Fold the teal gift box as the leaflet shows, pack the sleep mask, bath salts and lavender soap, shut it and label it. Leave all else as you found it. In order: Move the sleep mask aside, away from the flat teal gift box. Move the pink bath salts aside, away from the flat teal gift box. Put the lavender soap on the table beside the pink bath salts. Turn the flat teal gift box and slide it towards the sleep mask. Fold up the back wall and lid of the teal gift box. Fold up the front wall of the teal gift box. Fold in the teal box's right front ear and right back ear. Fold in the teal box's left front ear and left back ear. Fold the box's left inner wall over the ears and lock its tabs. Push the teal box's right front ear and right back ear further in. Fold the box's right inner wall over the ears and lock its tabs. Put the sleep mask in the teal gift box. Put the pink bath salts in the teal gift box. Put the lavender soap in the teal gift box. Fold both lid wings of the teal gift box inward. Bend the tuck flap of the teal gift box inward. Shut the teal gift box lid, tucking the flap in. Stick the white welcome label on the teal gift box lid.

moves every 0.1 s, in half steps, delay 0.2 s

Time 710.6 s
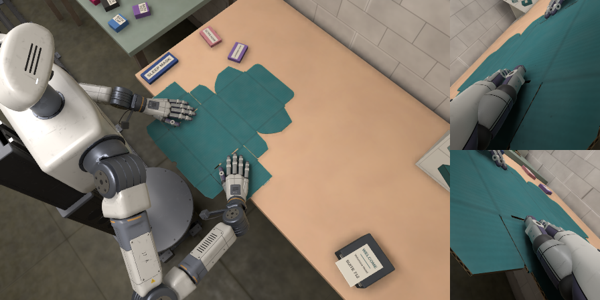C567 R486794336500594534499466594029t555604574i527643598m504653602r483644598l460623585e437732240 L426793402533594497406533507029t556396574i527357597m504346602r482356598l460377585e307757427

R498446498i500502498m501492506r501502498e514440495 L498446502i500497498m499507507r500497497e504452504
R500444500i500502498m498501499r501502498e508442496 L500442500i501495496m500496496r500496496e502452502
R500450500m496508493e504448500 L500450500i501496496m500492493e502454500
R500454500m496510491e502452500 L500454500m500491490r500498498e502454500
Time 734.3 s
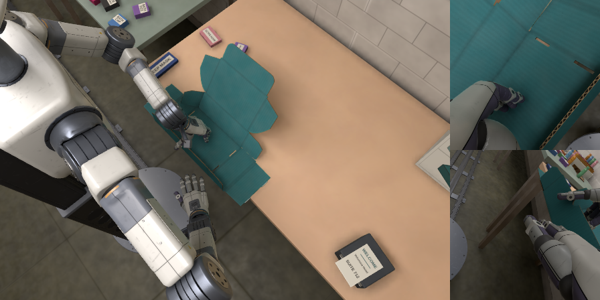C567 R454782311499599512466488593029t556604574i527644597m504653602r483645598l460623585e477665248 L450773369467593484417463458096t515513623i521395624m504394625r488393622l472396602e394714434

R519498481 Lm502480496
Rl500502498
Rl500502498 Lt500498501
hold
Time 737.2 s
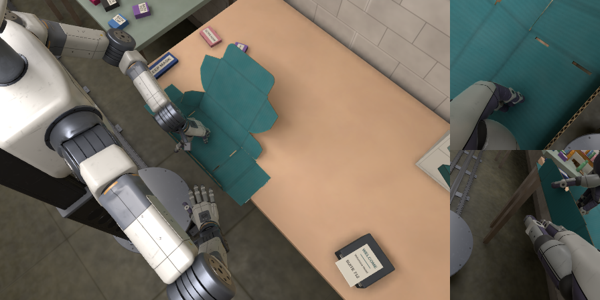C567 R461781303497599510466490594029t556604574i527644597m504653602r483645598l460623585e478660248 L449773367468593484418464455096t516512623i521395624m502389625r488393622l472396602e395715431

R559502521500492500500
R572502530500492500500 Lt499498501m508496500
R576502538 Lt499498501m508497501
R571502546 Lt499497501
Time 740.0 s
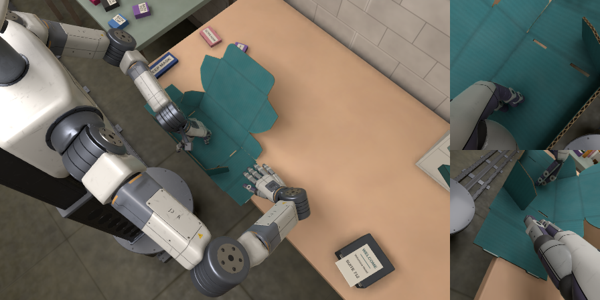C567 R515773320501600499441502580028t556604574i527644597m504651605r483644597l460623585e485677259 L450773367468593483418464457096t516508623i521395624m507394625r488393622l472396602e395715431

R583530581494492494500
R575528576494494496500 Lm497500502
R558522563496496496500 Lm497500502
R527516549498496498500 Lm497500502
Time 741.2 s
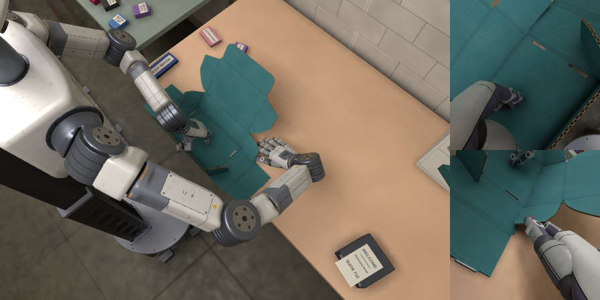C567 R523780346499600502436498577028t556604574i526644597m504650606r483644597l460623585e491694281 L450773366468593483417463457096t516508623i521395624m504394626r488393622l472396602e395715431

R429488478504518504500i502501498
R429490490502520502500i503501498
R436494504502518502500i503502497
R441498515502516502500
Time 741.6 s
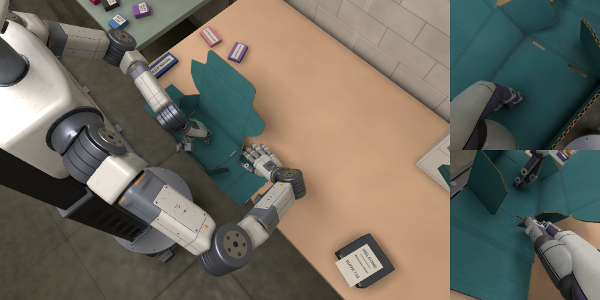C567 R507778340495600508447490584027t556604574i525642599m504650606r483644597l460623585e484686264 L450773366468593483417463458096t516508623i521395624m504394625r488393622l472396602e395715432

R447502525500514502500m502504495
R453504527500512500500i499500500m502505494
R463504524500510500500m502505493
R479502511500506500500m501505493
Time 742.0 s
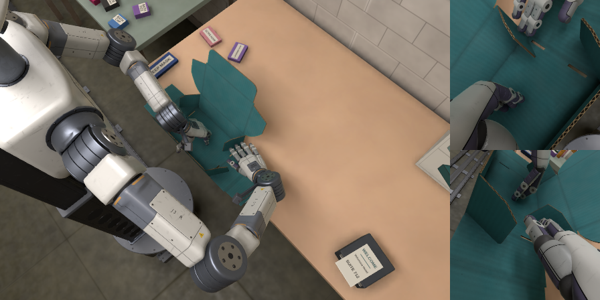C567 R497778342495599509456489589027t556604574i528643596m503649607r483644597l460623585e483684260 L450773366468593483417463458096t516508623i521395624m504393625r488393622l472396602e395715432

R496502500m501504493
R509502489500498500500m500504493
R517502481500496500500m500503493
R523500477500494500500m500503494
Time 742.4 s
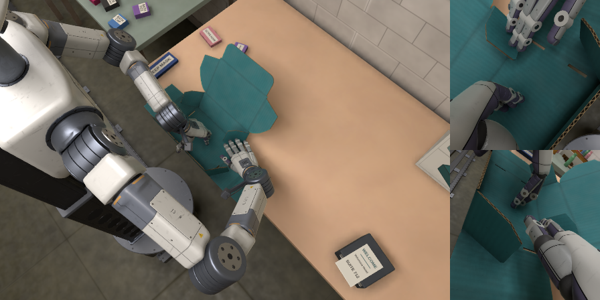C567 R492778344496599510460489591029t556604574i527643596m505652604r483644597l460623585e483683259 L450773366468593483417463458096t516508623i521395624m504393625r488393622l472396602e395715432

R525500475500494500500m500500496
R525500475500494500500m499503494 Lm497501501
R527502474498494500500m499500499
R529502474498492500500m499503498
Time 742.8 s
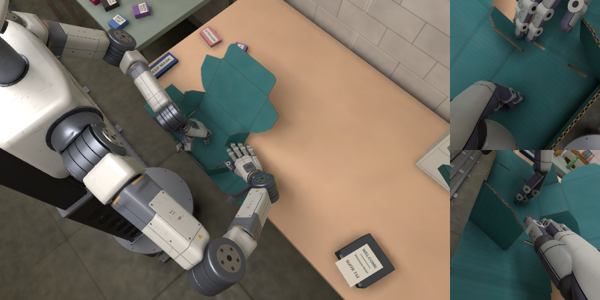C567 R496778340495599510457489590030t556604574i527643596m505655598r483644597l460623585e482682259 L450773366468593483417463458096t516508623i521395624m504393625r488393622l472396602e395715432

R531502474500492500500m500498506
R533502474500492500500
R533504474500492500500
R529502480500494500500m500498502
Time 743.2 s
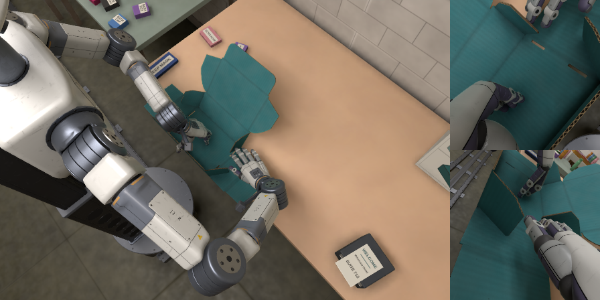C567 R502778334495599510452489587031t556604574i527643596m504656598r483644597l460623585e482682259 L450773366468593483417463458096t516508623i521395624m504393625r488393622l472396602e395715431

R521502485498496500500
R514500491
R506502496500498500500
R502502500 Lm497501502
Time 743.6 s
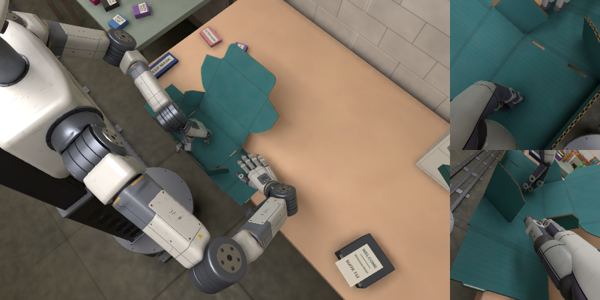C567 R506778330494599509449489585029t556604574i527643596m504653602r483644597l460623585e483683260 L450773366468593483417463458096t516508623i521395624m504393625r488393622l472396602e395715431

hold
R500500502 Lt499499500
hold
hold
R500500500
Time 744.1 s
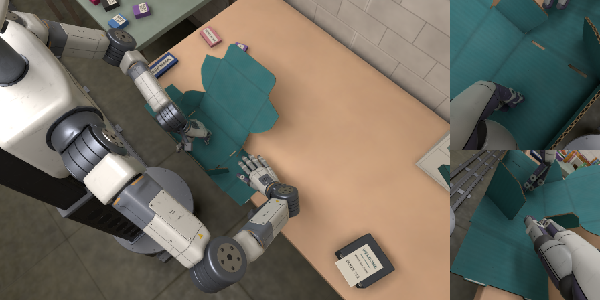C567 R507778330494599510449489585029t556604574i527643596m504653602r483644597l460623585e483683260 L450773366468593483417463458096t516508623i521395624m504393625r488393622l472396602e395715431

R498500500
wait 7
Lm498501502
hold
hold
hold
hold
hold
hold
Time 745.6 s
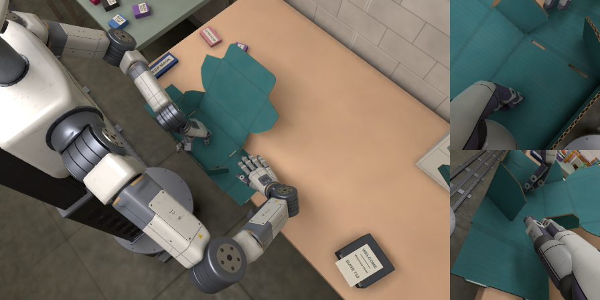C567 R507778330494599509449489585029t556604574i527643596m504653602r483644597l460623585e483683260 L450773366468593483417463457096t516508623i521395624m504394625r488393622l472396602e395715432

Lm497501501
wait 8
Lt500500501
hold
Lt500499500
Lm496501502
Lt499498500
hold
Lt499499501
hold
hold
hold
Lt499499500
hold
Lm497501501
hold
hold
hold
hold
hold
Lm497502502
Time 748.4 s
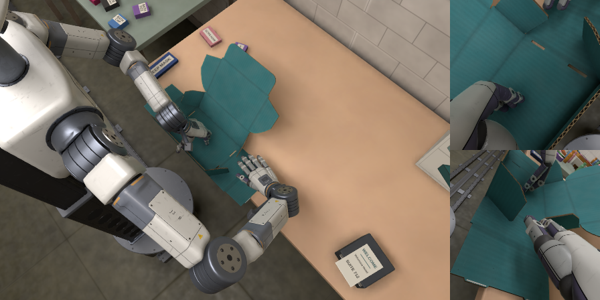C567 R507778330494599509449489585029t556604574i527643596m504653602r483644597l460623585e483683260 L450773366468593483417463458096t515509623i521395624m504393625r488393622l472396602e395715431

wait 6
R502484496500502506500
R500466494501504514500
R496444496502504526500 Lt500499500m498502501
R488438507504502536500
R476452531508496540500
R464476562512488539500
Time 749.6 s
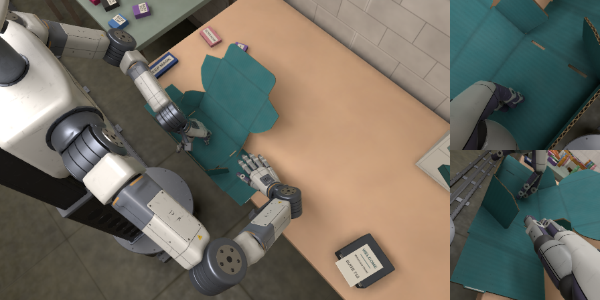C567 R506773329486598510451484586029t556604574i527643596m504653602r483644597l460623585e483681259 L450773366468593483417463458096t516508623i521395624m504393625r488393622l472396602e395715431

R451500587512482537500 Lt499500500
R450512597512480535500e515574579 Lm497502502
R455520585512484529500
R466526566509488521500
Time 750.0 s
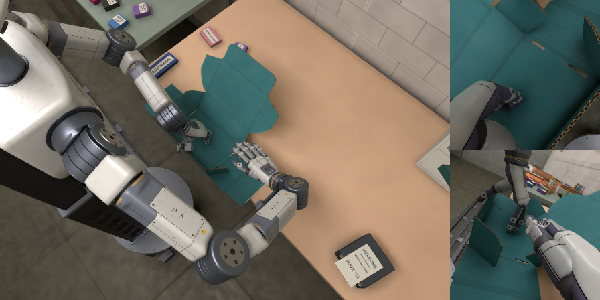C567 R498766339460591515452466581029t556604574i527643596m504653602r483644597l460623585e485688266 L450773366468593483417463457096t516508623i521395624m504393625r488393622l472396602e395715431

R480532537505492512500
R489534517
R492530500 Lm497502502
R490524493
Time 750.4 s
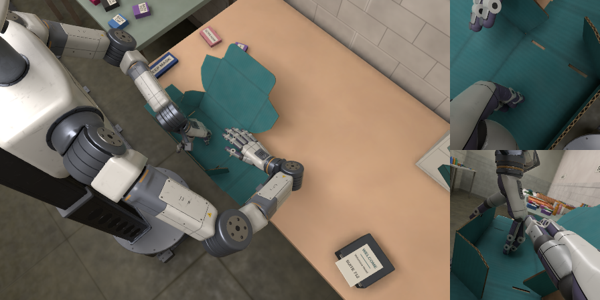C567 R490770352445582516452453574029t556604574i527643596m504653602r483644597l460623585e486699279 L450773366468593483417463457096t516508623i521395624m504394625r488393622l472396602e395715431

R483516487
R477508485
R473506482500500500500
R473510482l500499501
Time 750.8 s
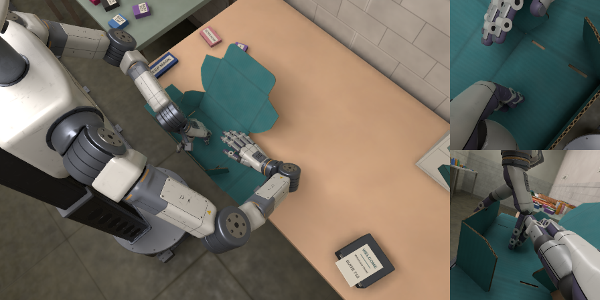C567 R488775351445582516451453574029t556604574i527643596m504653602r483644597l460623585e485702280 L450773366468593483417463457096t516508623i521395624m504394625r488393622l472396602e395715431

R473514482
R473516482l499498502 Lm497502502
R475518483498500500500
R479522487498502500500
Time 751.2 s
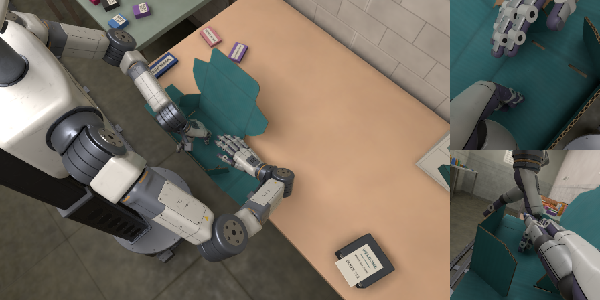C567 R483776348445582517451452573029t556604574i527643596m504653602r483644597l461624583e483700275 L450773366468593483417463457096t516508623i521395624m504393625r488393622l472396602e395715432

R485524491500504496500 Lt499499500
R492526494502506494500l498497503
R496528498504508492500l497497503
R498528502503508490500l497497504
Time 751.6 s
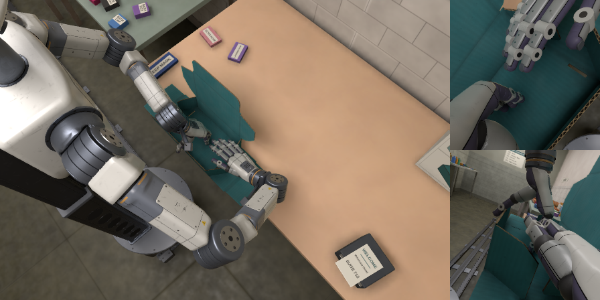C567 R479778345447583519451452573029t556604574i527643596m504653602r483644597l462625583e481700272 L450773366468593483417463457096t516508623i521395624m504393625r488393622l472396602e395715432

R500530502501508490500l496496505 Lm497503502
R500532500499508490500t499500500 Lt499500500
R498534498498508494500t499500501 Lt499502500
R496534496496506496500t500499502l496494507 Lt500504500
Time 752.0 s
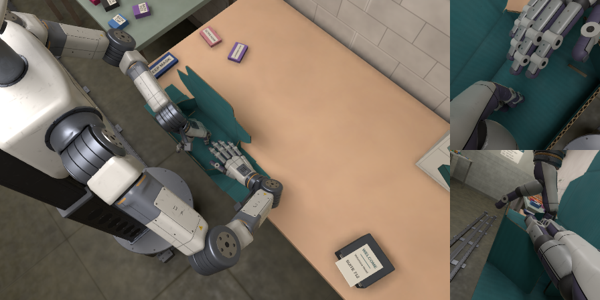C567 R479781345456585528451451572028t555604573i527643596m504653602r483644597l461625582e479700268 L450773366468593483417464457096t515508623i521395624m504393625r488393622l472396602e395715431

Rt502498503 Lt500504500
Rt505497503l496493508 Lm497504502
Rt506496504l496492509
Rt508495504l496491509
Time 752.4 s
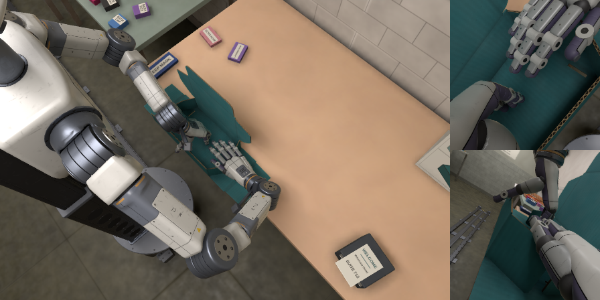C567 R479781346460586532451451572026t549607572i527643596m504653602r483644597l461626582e478700267 L450773366468593483417464458096t515512623i521395624m504393625r488393622l472396602e395715432

Rt506495504l496491509
Rt507495505l496492508 L490516505t500489501i500512501m499514500r500512500l501509504
Rt509494505l496493507 L490512503m500513500
Rt509494505 L490504499t500486501i500512500m500512500r500511499l500507503
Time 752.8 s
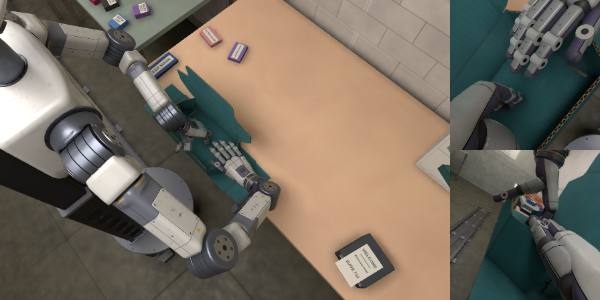C567 R479781346461586532451451572026t551607573i527643596m504653602r483644597l460623585e478700267 L450773366468593483417464458096t515512623i521395624m504393625r488393622l472396602e395715432

R494532494492502500500t509493505 L492490494t500488500i500510499m500513500r500511500l500507503
L492474494t500488500i500511500m500512500r500512500l500511503e504492506
Rt509493505 L488456497i500504500m500502500r500507500l500508502e505486512
Rt509494503 L480436503t501477497i500512499m500505499r500505500l500505501e503484520
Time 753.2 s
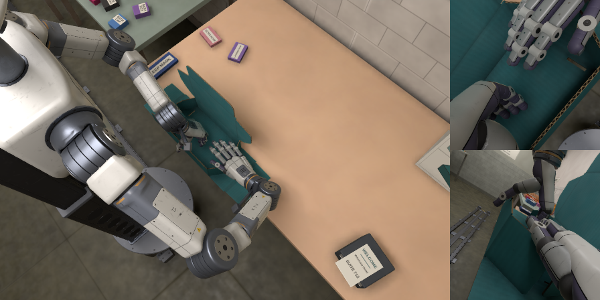C567 R480781346461586532451451572028t553605574i527643596m504653602r483644597l460622586e478699267 L448773366465592482419461457071t515496625i521411625m504409625r488408622l472406607e395716432

R490534497l496494506 L473414510t501496500i500503500m500502500l500502500e502482526
Rt507495502l497495505 L463408520496496494500t501485497i500510499m500509499e488484539
Rt506496503 L458418531491490484500t500510501i500496501m500501501
Rt504496503 L453452545482480473500
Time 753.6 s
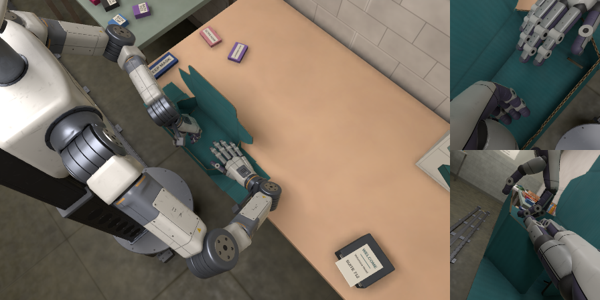C567 R480781346460586532451450572030t556603575i527643596m504653602r483644597l460622586e478699267 L443761366465592481419460457043t515478623i521422625m504417625r488417622l472415609e395713435

L449484559473472457500
Rt506495504 L444510567469466446500m500499500
Rt506495504 L440520572464462440500e280506571
Rt508494503 L442524570464460438500e268488546
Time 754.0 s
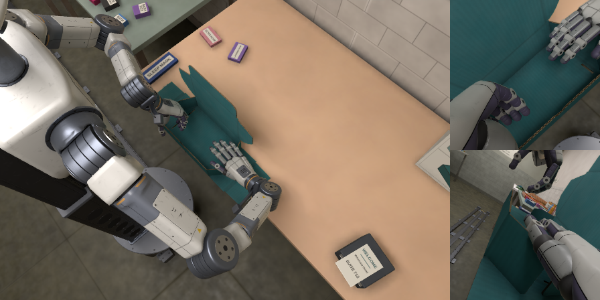C567 R480781346460586533451450572029t556604574i527643596m504653602r483644597l460623585e478699267 L434750375490593466418473450054t515487624i521419626m504418626r488418622l472416609e371714452

Rt505495503 L444528569464460438500e271472517
Rt505496504 L446530565467462442500e293466490
Rt502497504 L447534559471466448500e332468472
L453544549480472461500e382480465
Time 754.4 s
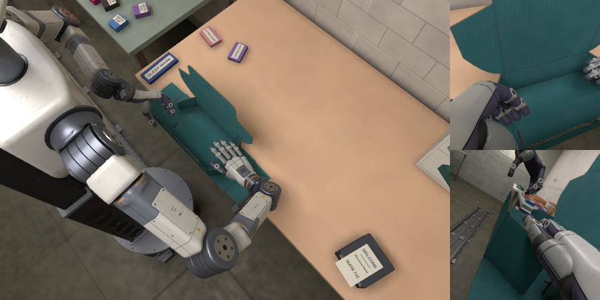C567 R480781346460586532451450572030t558603573i527643596m504653602r483644597l460623585e478699267 L425753386533580450425490434054t515488624i521419626m504418625r488418622l472416609e337712457

Rt504495504 L466558536495480482500e438496470
L484564527508486504500
Rt507495504l498495505 L499568522519492521500
Rt507495504 L513560521522496527500
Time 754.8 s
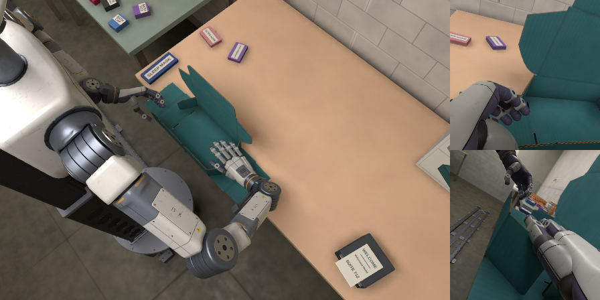C567 R480781346460586532451450572029t556604574i527643596m504653602r483644597l460623585e478699267 L417760396561561450437499422054t515488624i521419626m504418625r488418622l472416609e312707452

Rt505496504 L528544526517498523500
Rt499497504 L542526534511500515500
Rt498498504 L552512535504506508500e543502523
Rt500497504 L562502524502516504500e550496527
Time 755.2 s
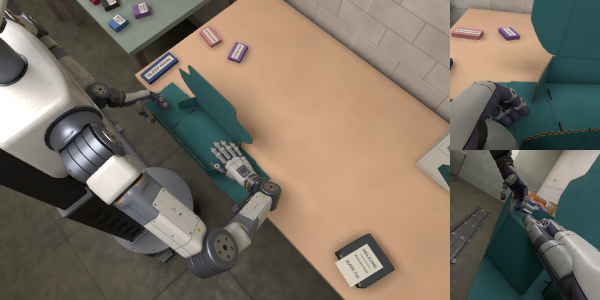C567 R480781346460586532451450572030t558603574i527643596m504653602r483644597l460622586e478699267 L417772401554574460440500420054t515488624i521419626m504418625r488418622l472416609e317712450

L564500504502522502500e556498525
Rt503497504 L561500482504522504500e561506514
Rt502497503l496496505 L556500465506518506500
L550500457506512508500
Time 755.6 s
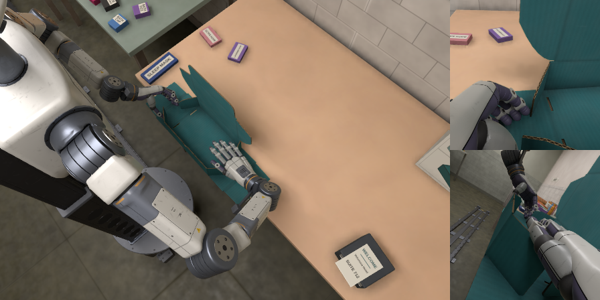C567 R480781346461586532451451572028t552604575i527643596m504653602r483644597l461623585e478699267 L427774405548577458434500425055t514489624i521419626m504418625r488418622l472416609e326711455

Rt501498503 L542500457509506510500
Rt500498503l497495505 L536500462509502510500t504501501i501499500
Rt500499503 L530500468506500508500
Rl497495505 L521502479504500504500t506501501e530510492
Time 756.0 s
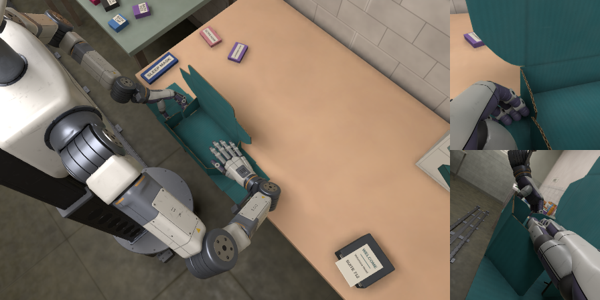C567 R480781346461586533451450572028t551605575i527643596m504653602r483644597l459625583e478699267 L436774399540581458427501431053t512487624i520419626m504418625r488418622l472416609e337715454

Rl498494506 Lt505501500i501500500e516502499
Rt501497503 L504502500500500502500
Rt504496503l498494506 Li501500499
Rt503496503l498494506
